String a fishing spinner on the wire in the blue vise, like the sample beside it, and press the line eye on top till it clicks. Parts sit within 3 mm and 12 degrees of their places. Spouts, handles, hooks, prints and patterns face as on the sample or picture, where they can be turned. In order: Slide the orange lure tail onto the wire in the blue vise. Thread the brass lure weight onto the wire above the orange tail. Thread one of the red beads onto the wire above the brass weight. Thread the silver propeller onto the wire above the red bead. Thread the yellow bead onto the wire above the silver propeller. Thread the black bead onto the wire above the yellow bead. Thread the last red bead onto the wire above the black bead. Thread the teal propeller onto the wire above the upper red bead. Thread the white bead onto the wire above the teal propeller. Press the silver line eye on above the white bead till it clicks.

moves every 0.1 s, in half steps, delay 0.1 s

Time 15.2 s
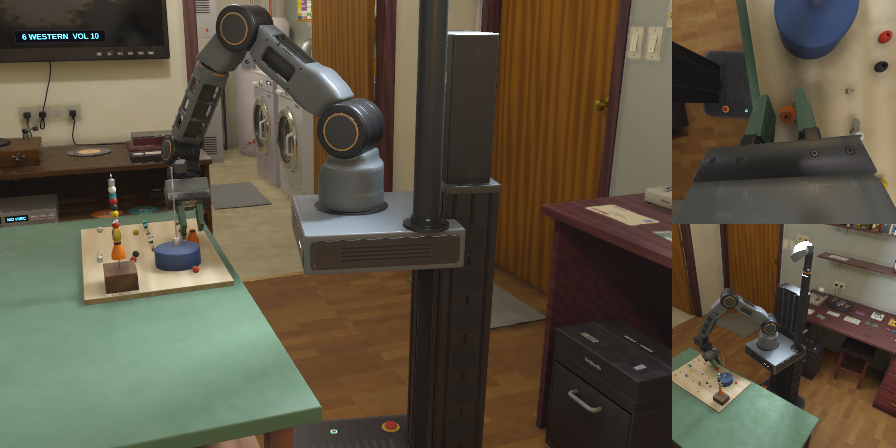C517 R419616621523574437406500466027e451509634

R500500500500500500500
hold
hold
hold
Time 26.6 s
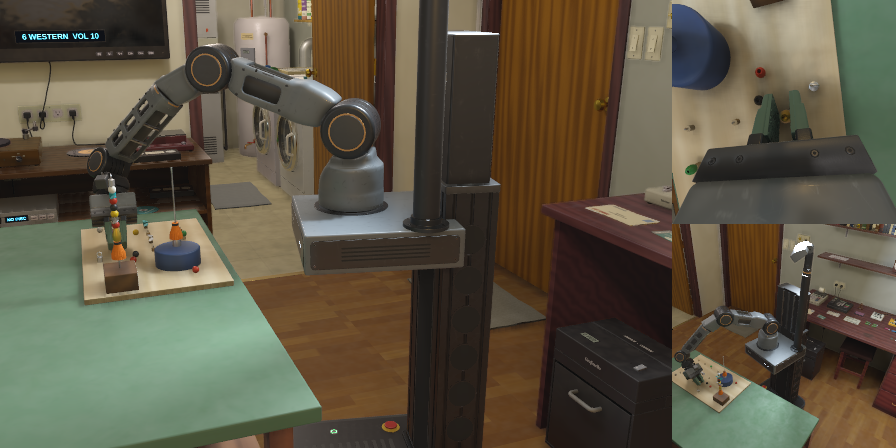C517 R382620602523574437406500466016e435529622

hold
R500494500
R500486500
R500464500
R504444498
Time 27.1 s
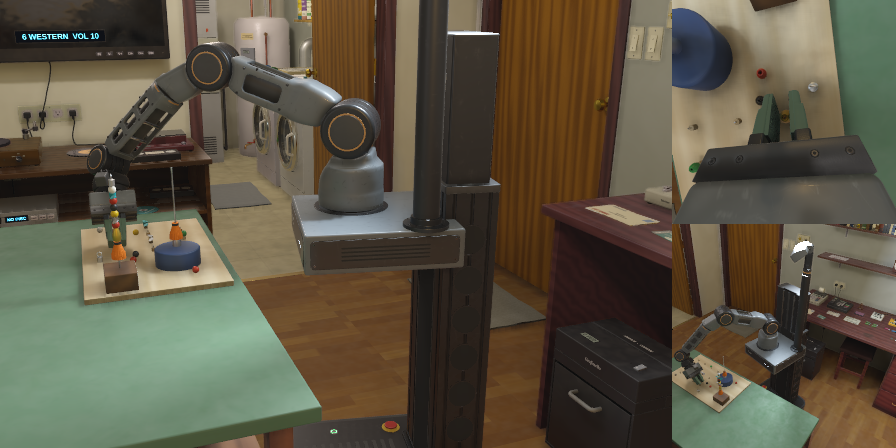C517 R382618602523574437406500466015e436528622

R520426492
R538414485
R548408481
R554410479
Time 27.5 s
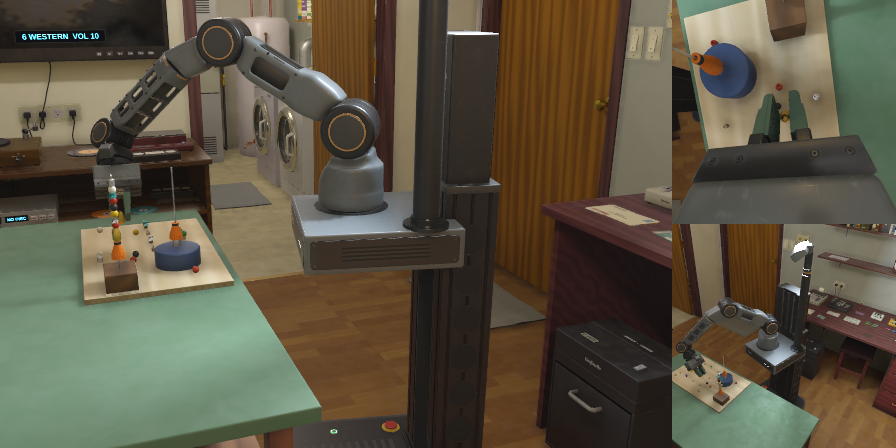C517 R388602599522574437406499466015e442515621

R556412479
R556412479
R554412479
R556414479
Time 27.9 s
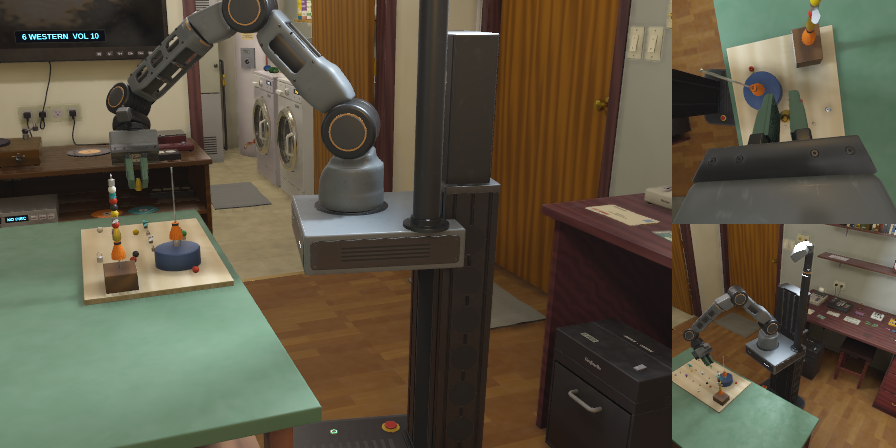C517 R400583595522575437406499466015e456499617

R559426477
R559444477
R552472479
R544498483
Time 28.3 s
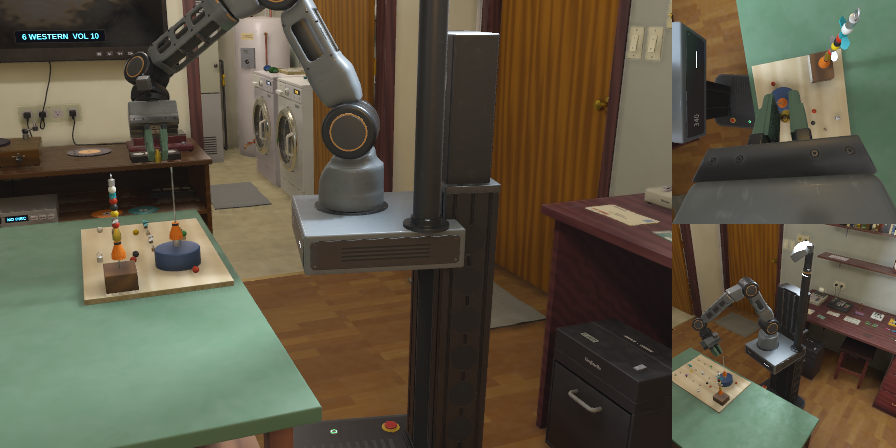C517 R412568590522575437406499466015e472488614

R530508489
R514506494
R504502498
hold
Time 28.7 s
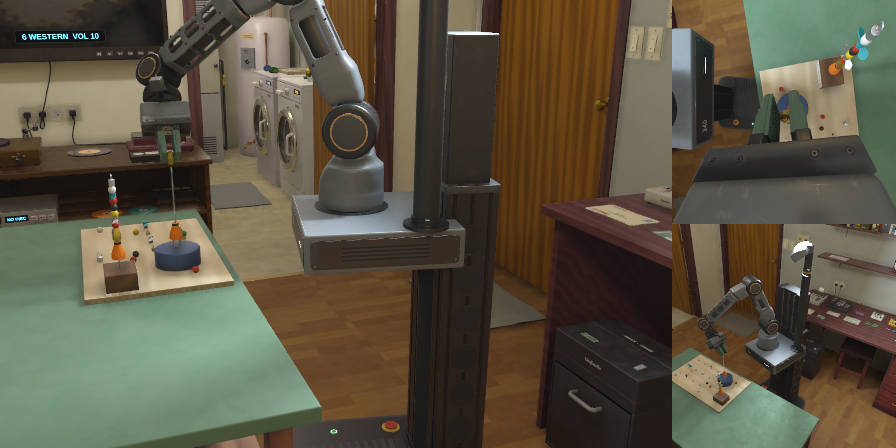C517 R418569588523574437406500466015e477486613

hold
R500502500
R500506500
R500512500
R500520500
R500534500
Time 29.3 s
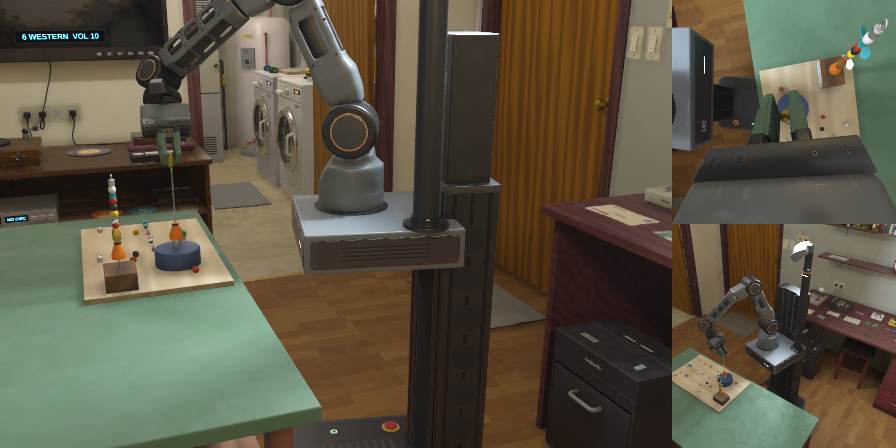C517 R418571588523574437406500466015e476486613

R500548500
R500560500
R500566500
R500568500
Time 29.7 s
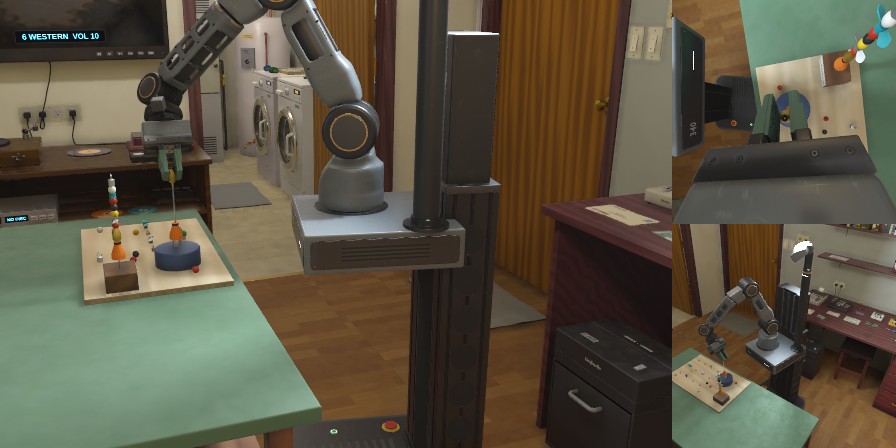C517 R418581588523574437406500466015e471489613

R500566500
R500560500
R500552500
R500534500
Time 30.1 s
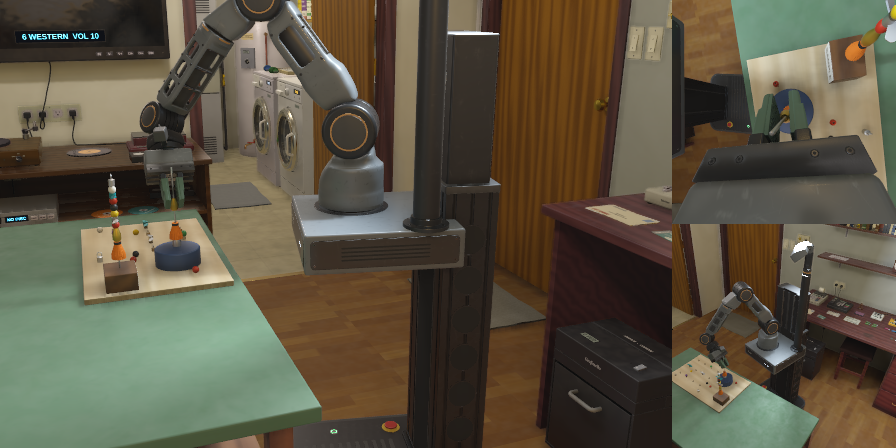C517 R418595588523574437406500466015e462494614

R500516500500500500512
R500506500
hold
hold
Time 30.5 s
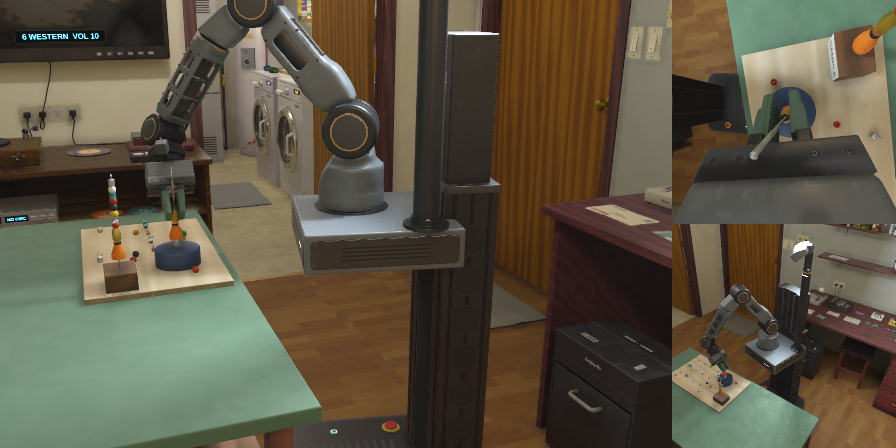C517 R418600588523574437406500466020e459496615

hold
hold
R498496506
R494494516
R483488536
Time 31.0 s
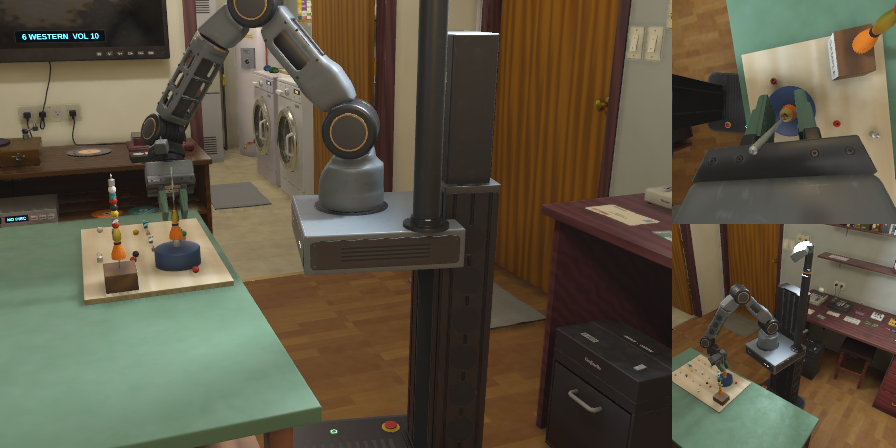C517 R418599589523574437406500466027e459496615

R469486549
R443502533
R424524504
R419544476
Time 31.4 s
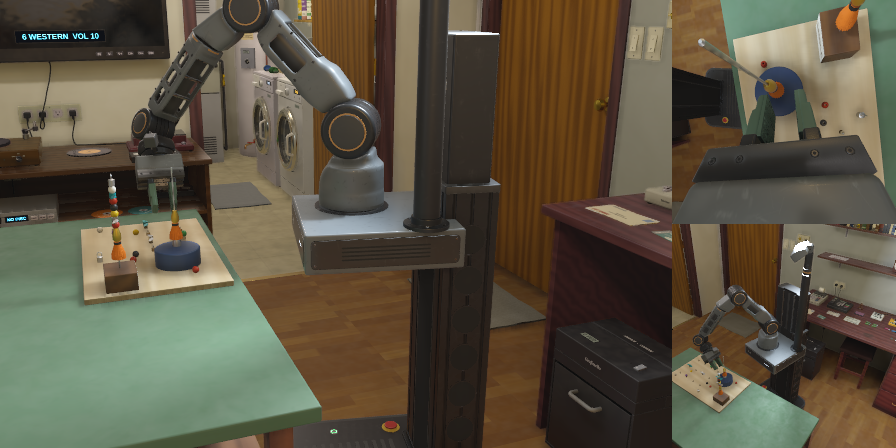C517 R408599596523574437406500466027e456499618

R427552464
R449554467
R470550479
R488536492
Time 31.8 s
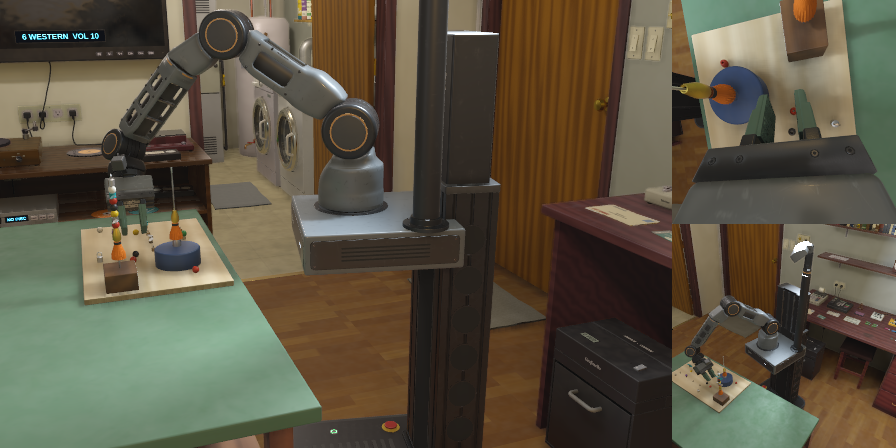C517 R395610590523574437406500465027e444511616

R496518498
hold
R500502500
hold
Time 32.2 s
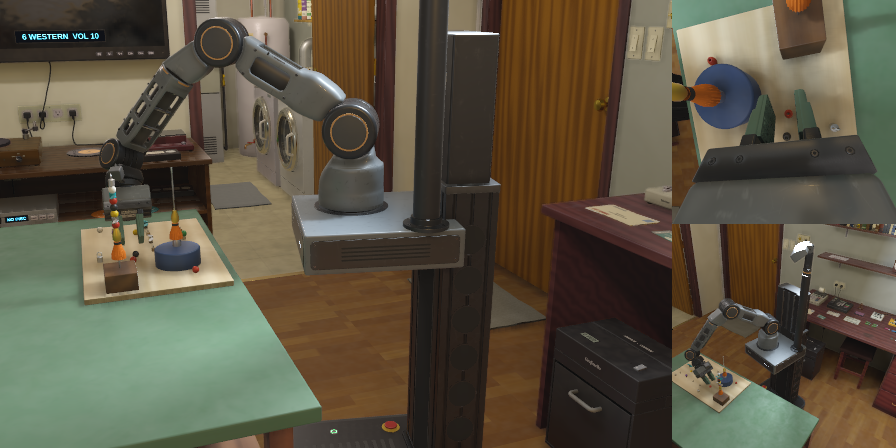C517 R394613589523574437406500466027e441515616

R500500500
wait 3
R500506500
R500512500
R500524500
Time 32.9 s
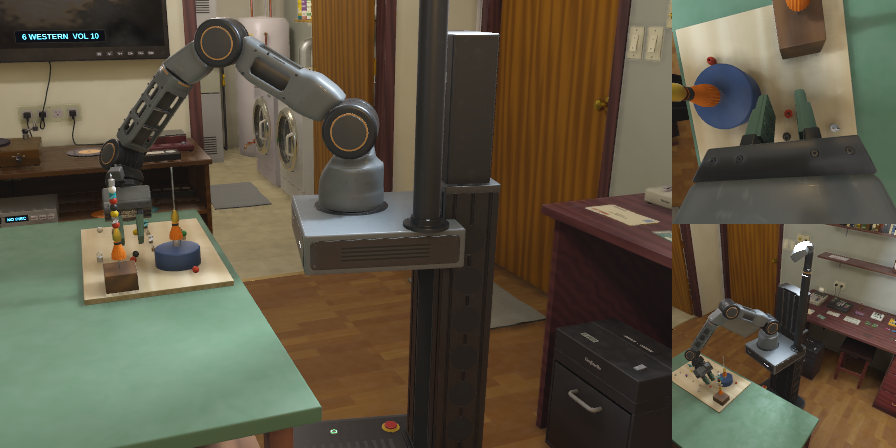C517 R394614589523574437406500466027e441516616

R500532500
R500534500
R500530500
R500520500
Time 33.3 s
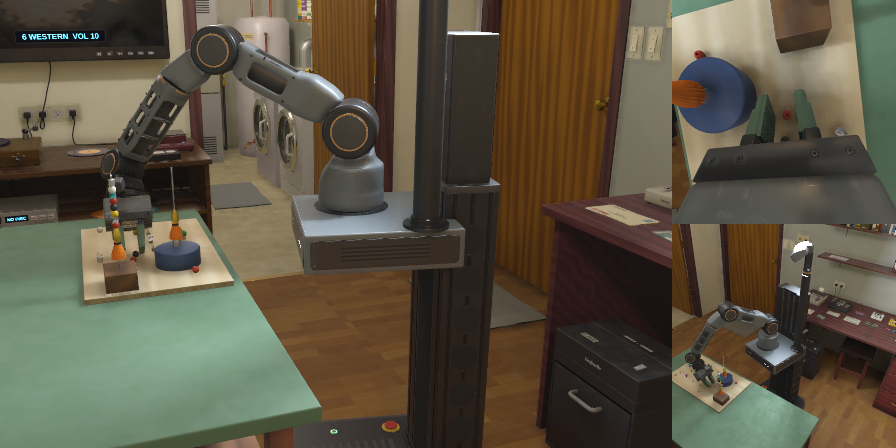C517 R394620589523574437406500466027e439519616

R500512500
hold
hold
R500500500500500500483
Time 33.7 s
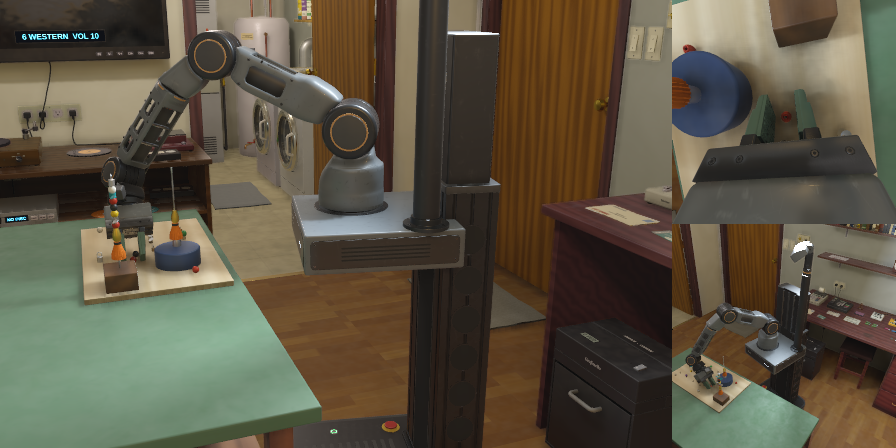C517 R394623589523574437406500466027e438522616

hold
hold
hold
hold
hold
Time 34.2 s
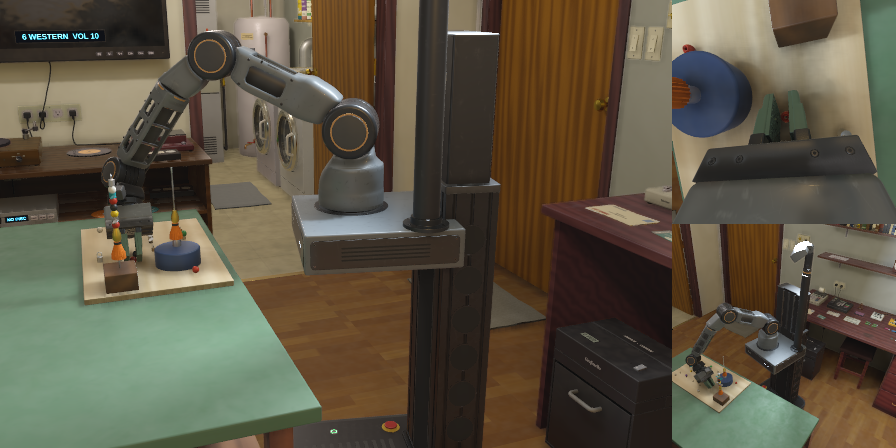C517 R394623589523574437406500466013e438522616

hold
R500498500500500500497
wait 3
R500496502
R500488502
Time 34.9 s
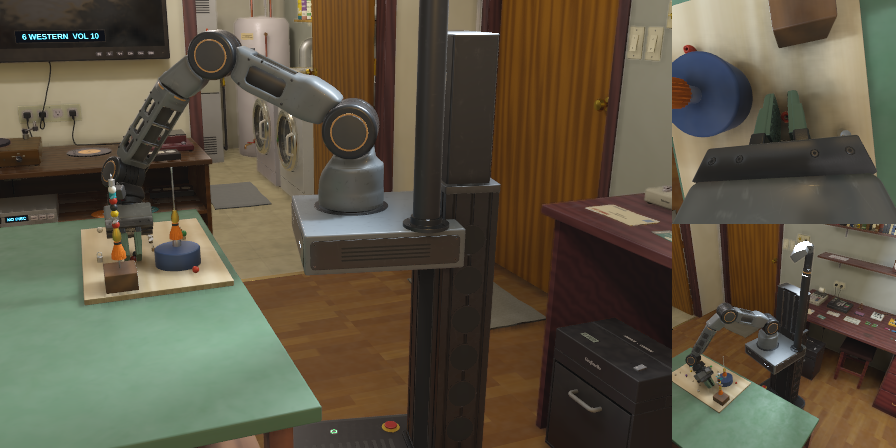C517 R394623589523574437406500466013e438521616

R500470500
R502450500
R510428498
R518414498
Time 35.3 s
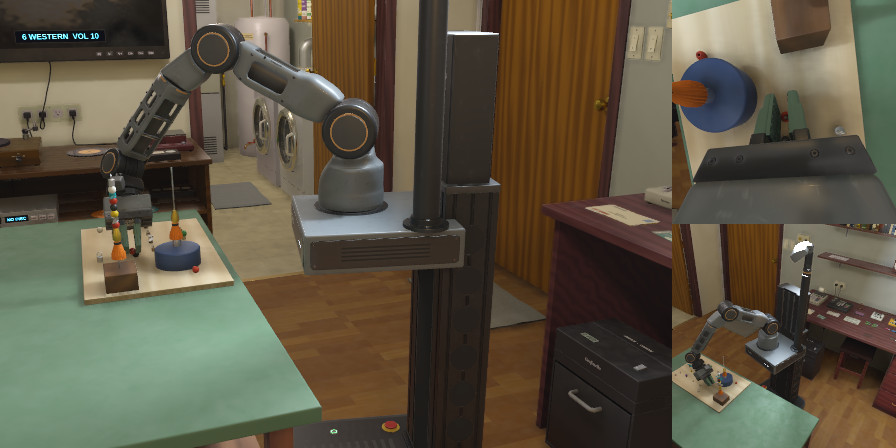C517 R394617589523574437406500466013e440517616

R526406499
R532404499
R534404497
R532406497
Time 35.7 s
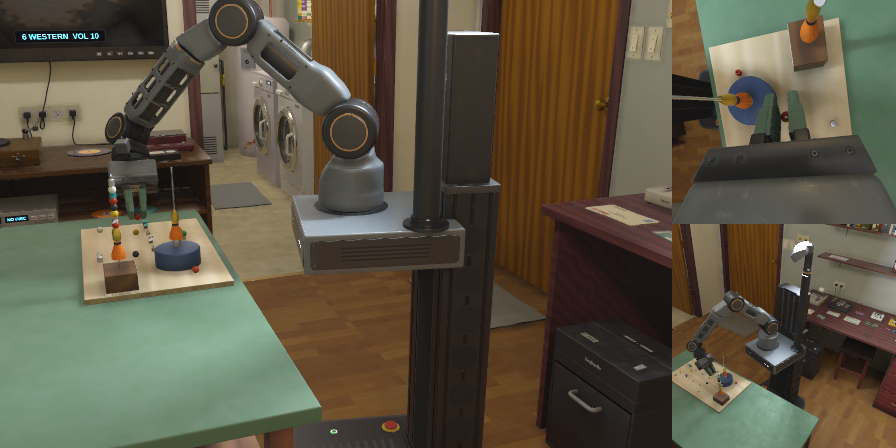C517 R399597589522574437406500466013e451503615

R532406497
R532408499
R538422499
R544440497
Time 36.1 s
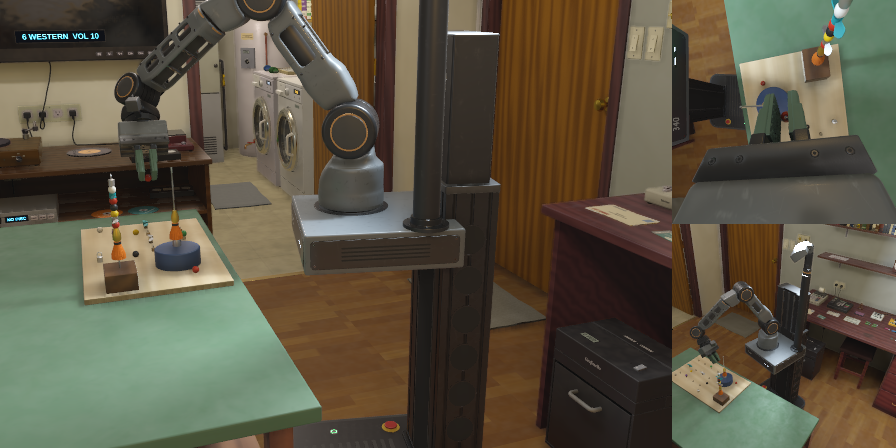C517 R407577589522574437406500466013e465492614

R546470495
R542498497
R528508499
R514506500
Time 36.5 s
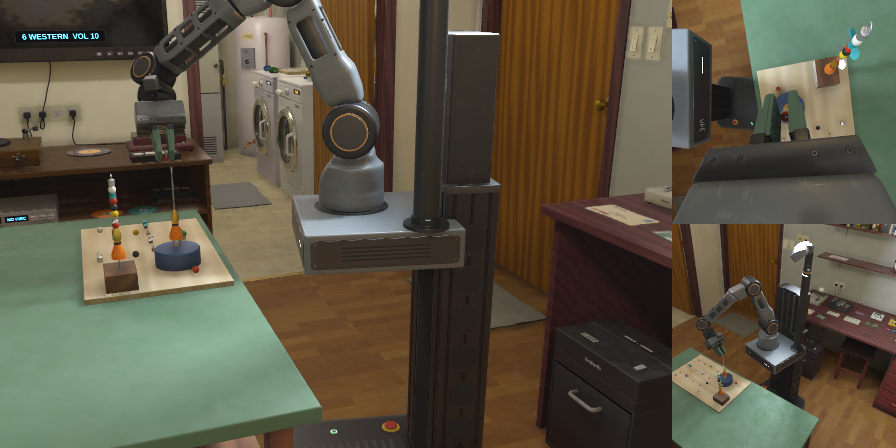C517 R416569588523574437406500466013e476486613

hold
hold
hold
R500502500
R500504500
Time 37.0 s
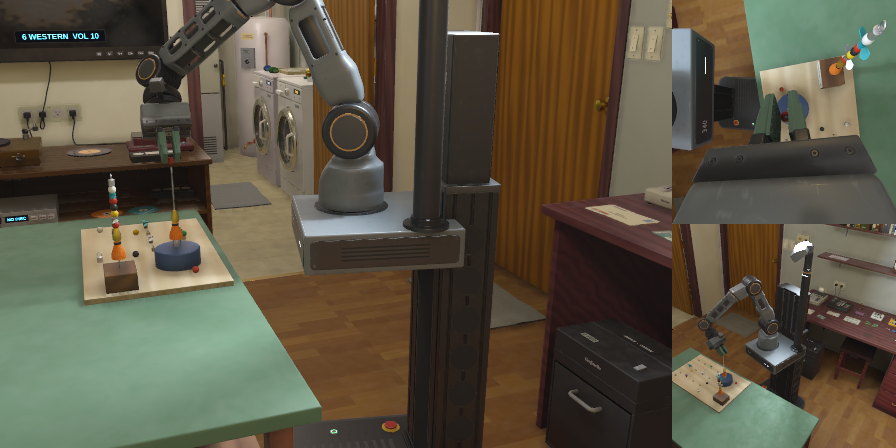C517 R418570588523574437406500466013e477486613

R500510498
R500514498
R500524500
R500534502
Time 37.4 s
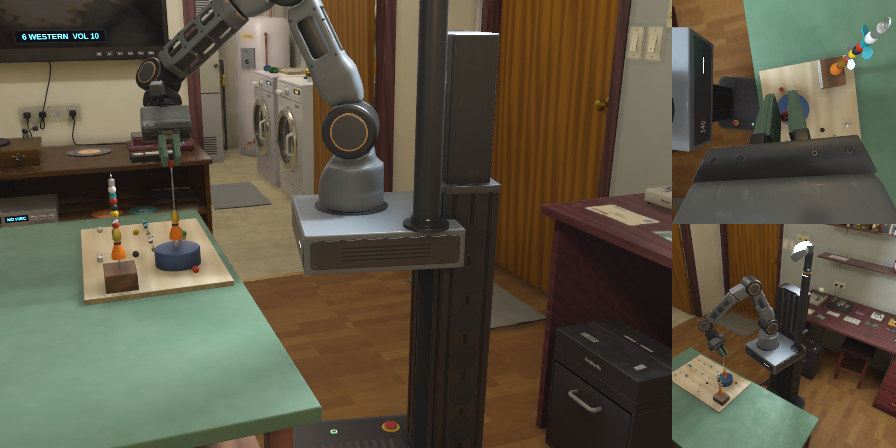C517 R418572588523574437406500466013e476486613

R500546500
R498554500
R500560500
R500558500
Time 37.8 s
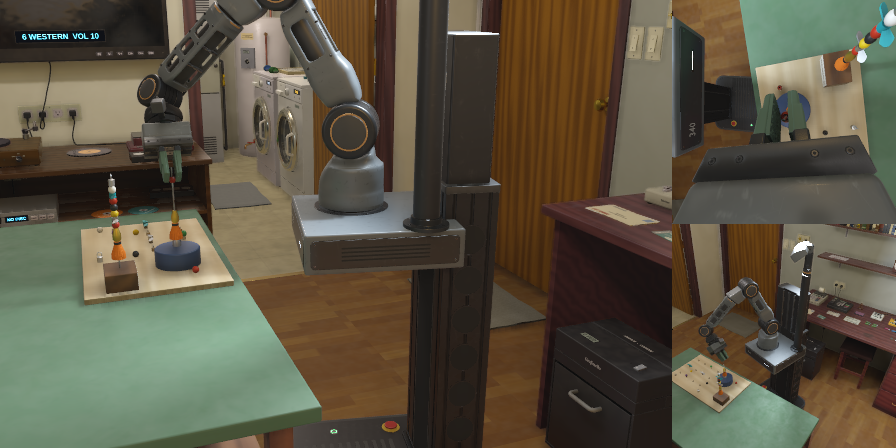C517 R418581588523574437406500466013e470489613

R500550500
R500540500
R500526500
R500512500502500500514
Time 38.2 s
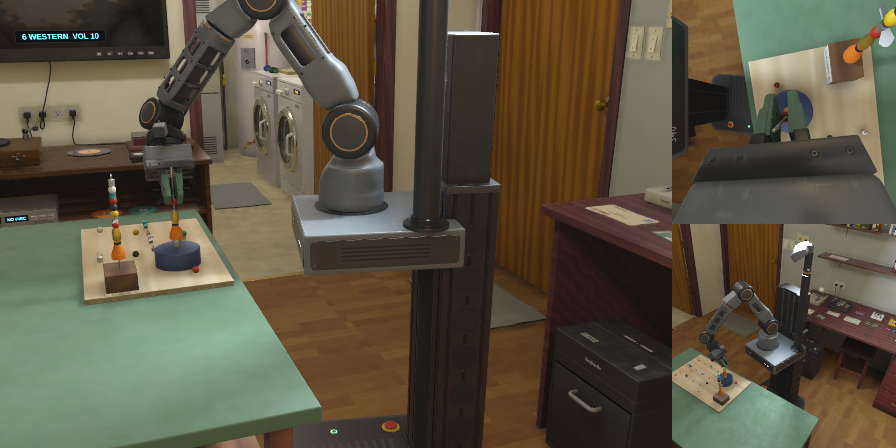C517 R418592588523574437406500466013e464493614

R500504500
R500502500500500500500
hold
hold
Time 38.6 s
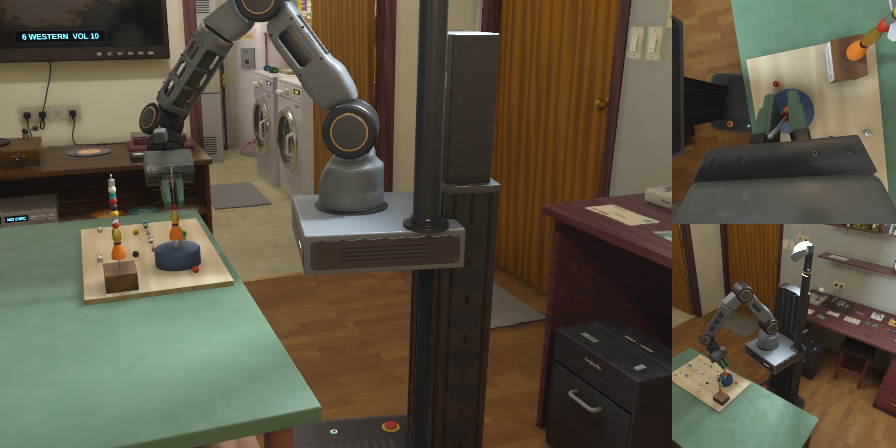C517 R418594588523574437406500466018e462493614

hold
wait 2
R498496506
R494494516
R485488536
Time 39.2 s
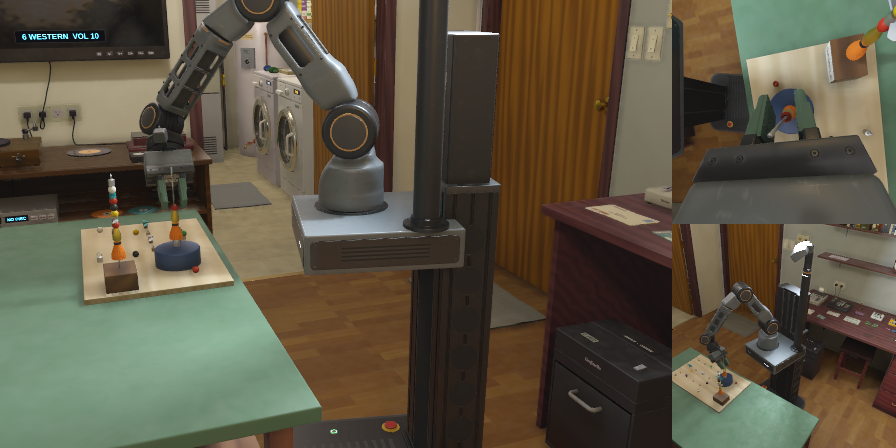C517 R418594588523574437406500466027e463493614

R477486557500502500500
R462496575
R452514583500502500500
R444534579
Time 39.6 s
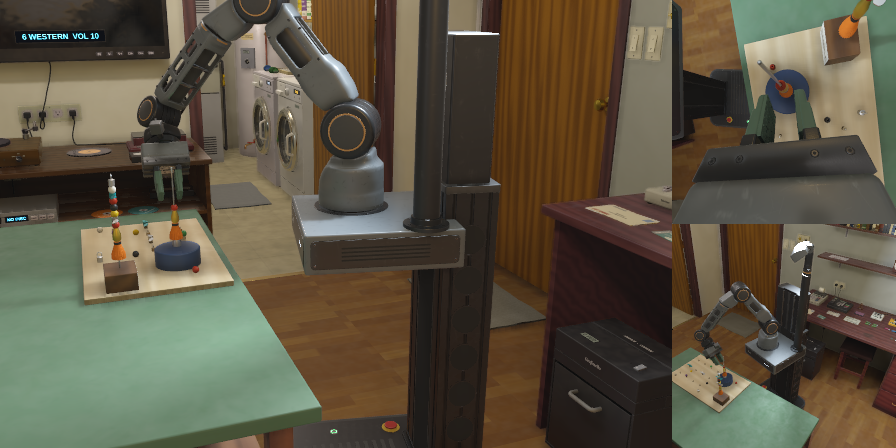C517 R412592600522574437406500467027e461495619

R442548573500502500500
R442556567
R447558561
R463558543502502502500
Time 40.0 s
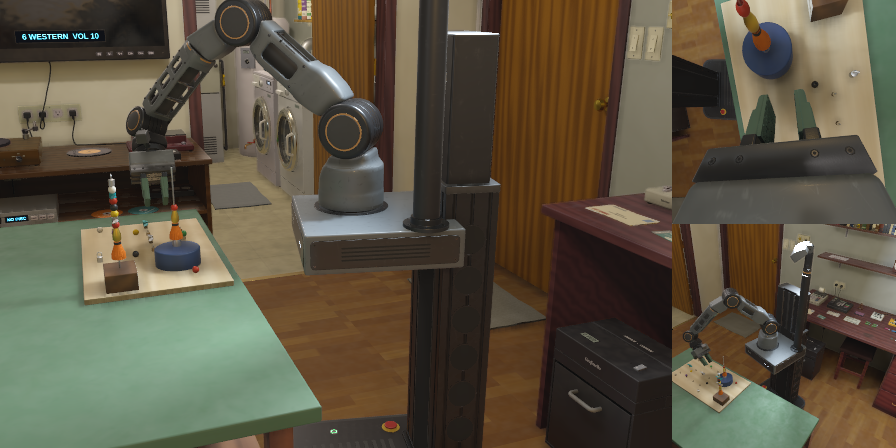C517 R400601616522574436405500468027e450508628

R479554524
R492536508
R496518502500500500500
hold
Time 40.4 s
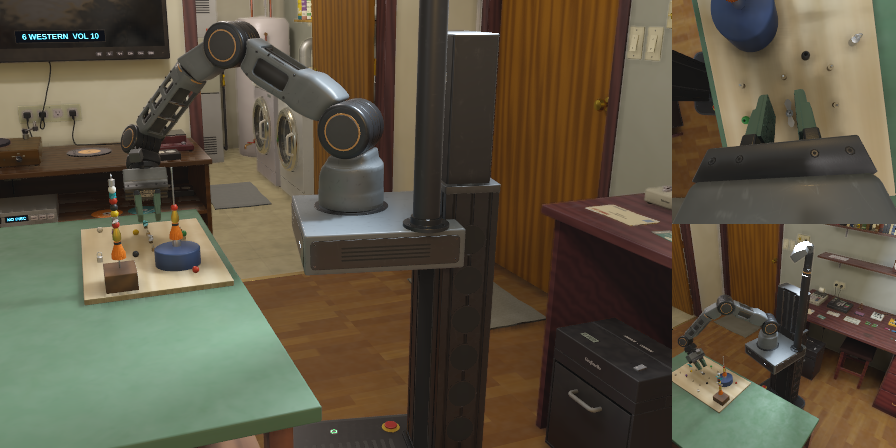C517 R395611622521574437405500468027e444518633

hold
hold
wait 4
R500506500
R500512500
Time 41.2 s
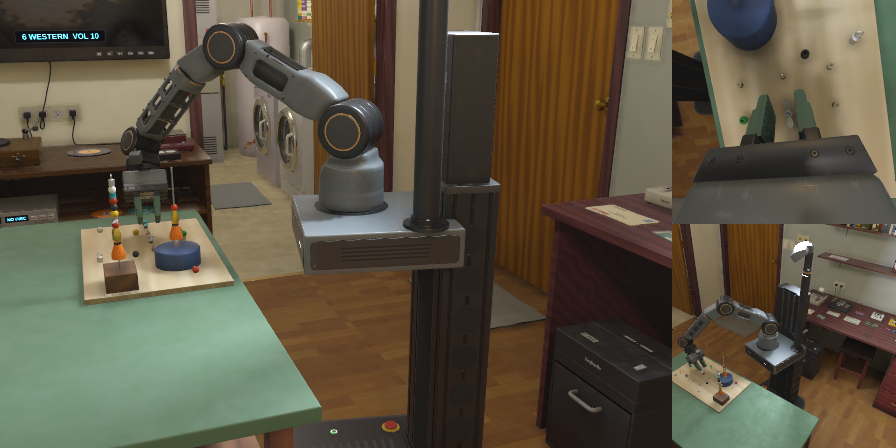C517 R394612622521574437405500468027e443518633

R500522500500498500500
R500530500
R500532500500498500500
R500528500
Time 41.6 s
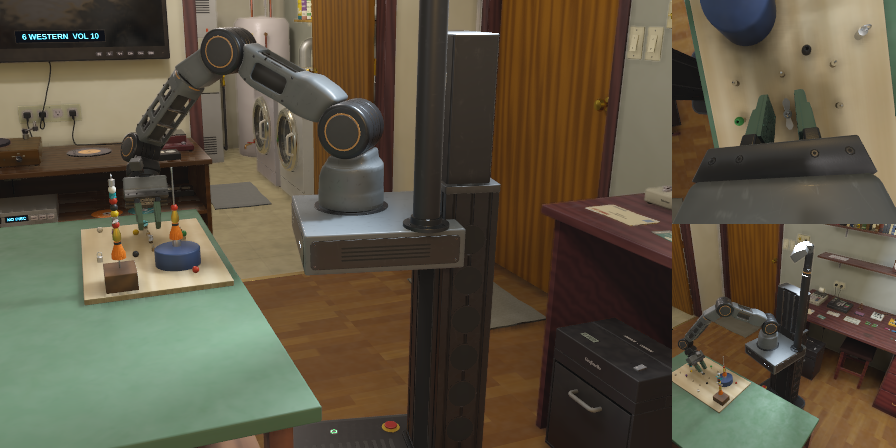C517 R395616622522574437405500467027e442521633

R500520500
R500512500
R500504500
hold
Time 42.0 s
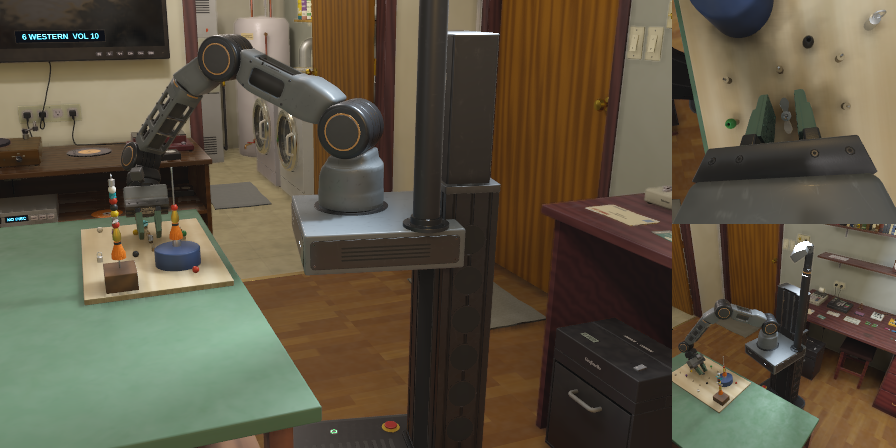C517 R395621622522574437406500467027e440524634

R500500500500500500482
hold
hold
hold
hold
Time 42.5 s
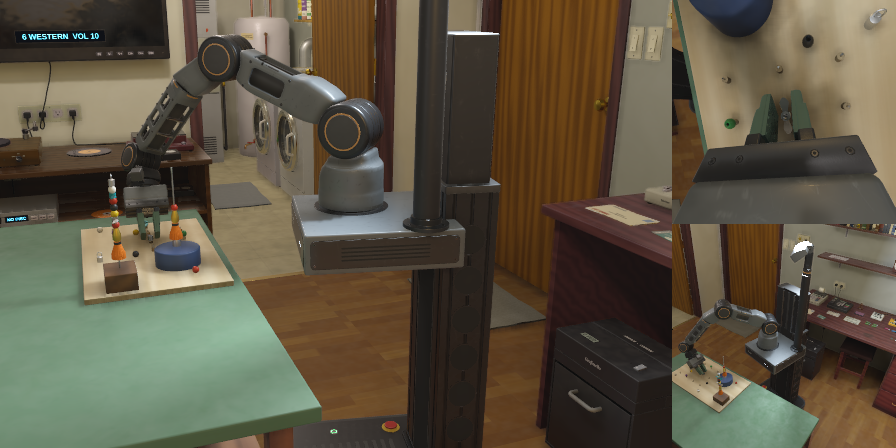C517 R394621622522574437406500467015e440524634

hold
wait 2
R500494500
R500484500
R502462498
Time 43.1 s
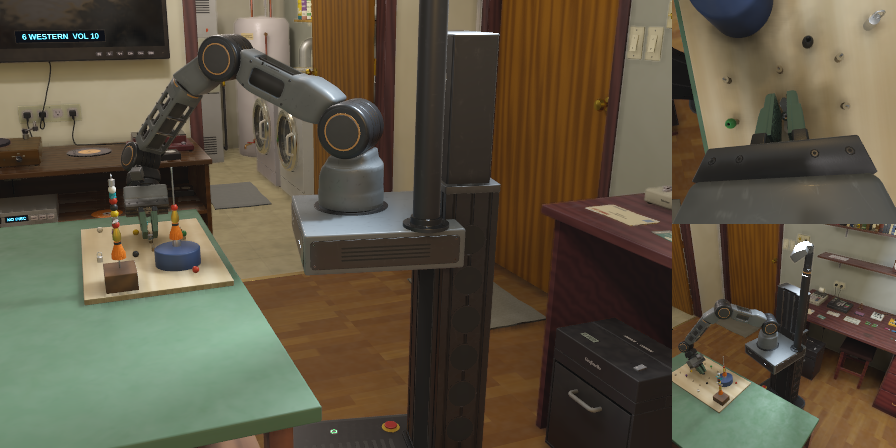C517 R394620622522574437406500467011e440524634

R504442494
R512424480
R525414465
R533412453
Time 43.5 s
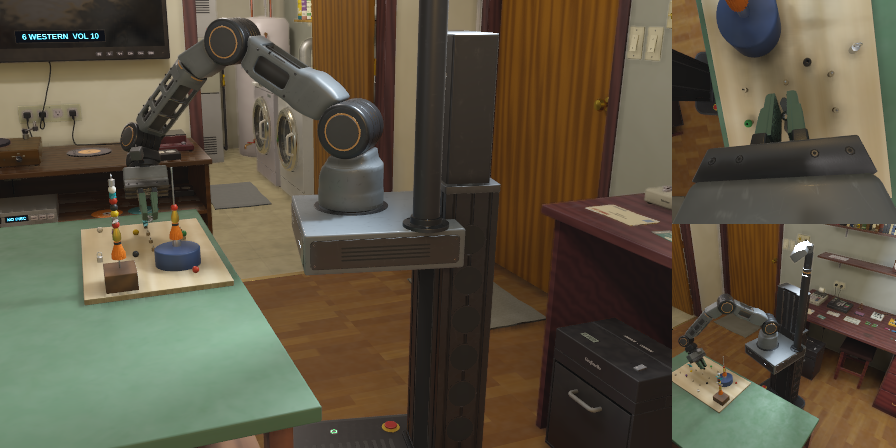C517 R396607619522574437406500467011e445515631

R535412447
R535414447
R537414445
R537414445498498500500
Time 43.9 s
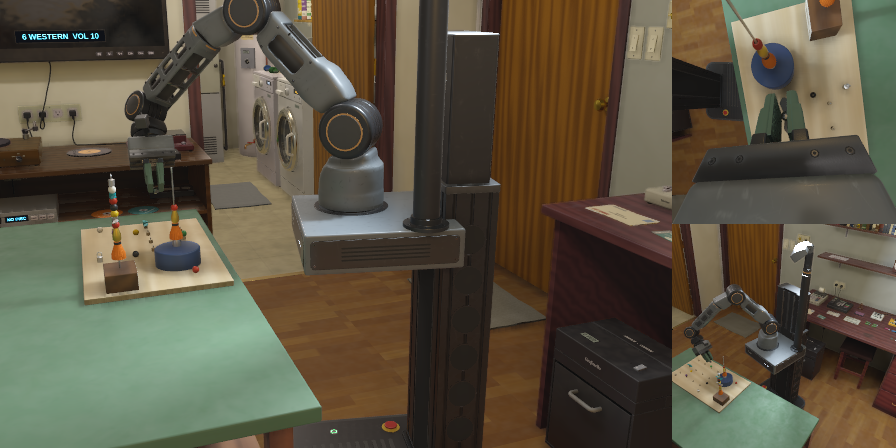C517 R404588608522575437406500467011e456500624

R537416447
R535426447
R535442447
R533472451
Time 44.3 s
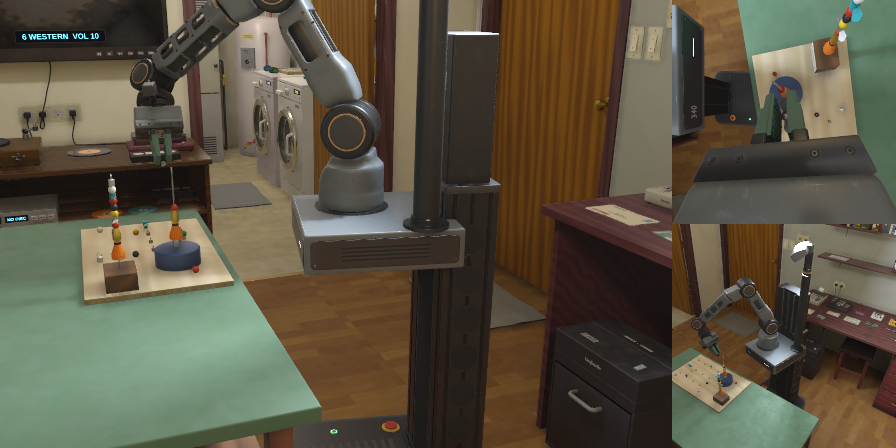C517 R412571596522574437406499466011e470489617

R529498459
R519508472
R508506486
R502502494
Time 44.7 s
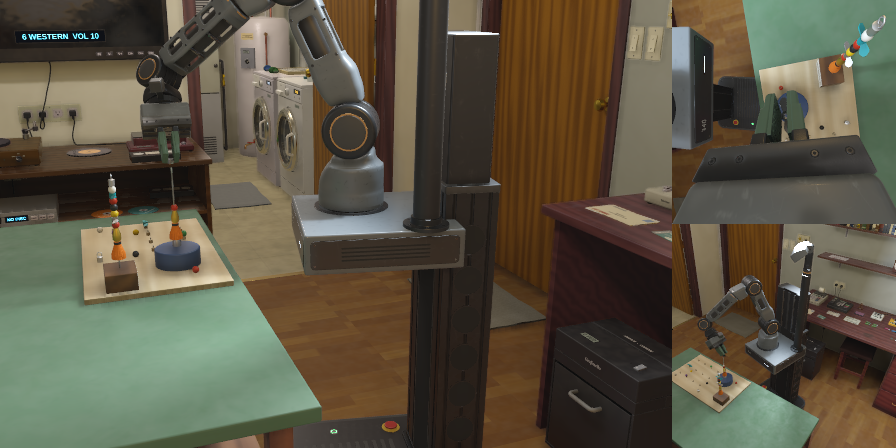C517 R418570589522574437406500466011e476486613

hold
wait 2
R500502502
R500506502
R500510500
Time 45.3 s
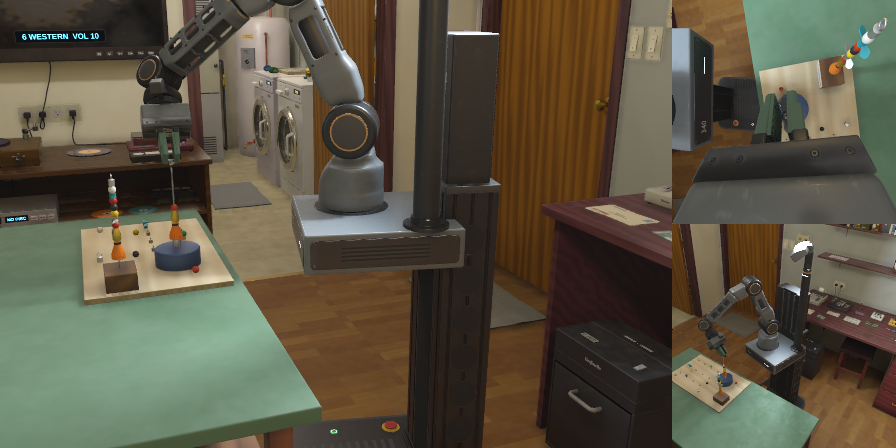C517 R418570588522574437406500466011e476486613

R500518500
R500530500
R500544500
R500554500
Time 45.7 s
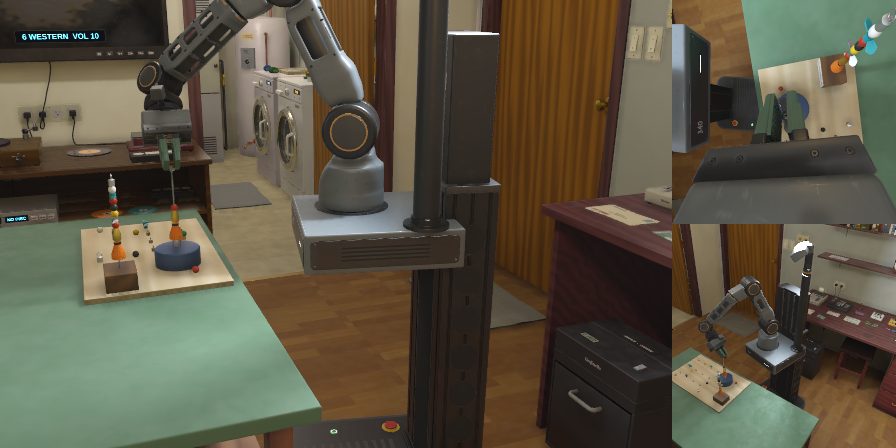C517 R418575588522574437406500466011e474487613

R500560500
R500556500
R500548500502498500500
R500530500
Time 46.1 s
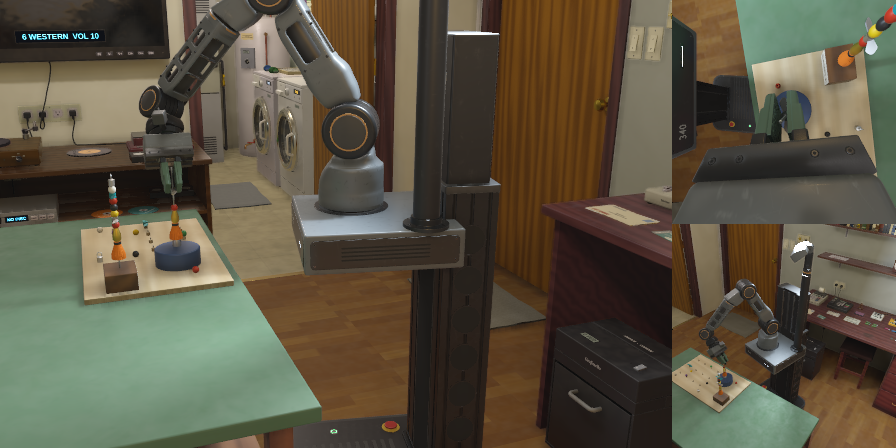C517 R418587588523574437406500466011e467491614

R500516500500500500516
hold
hold
hold
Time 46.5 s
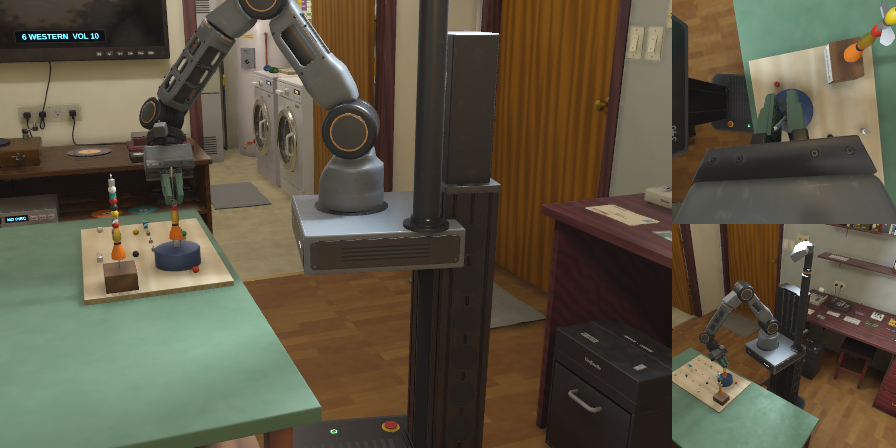C517 R418591588523574437406500466011e464492614

hold
hold
hold
hold
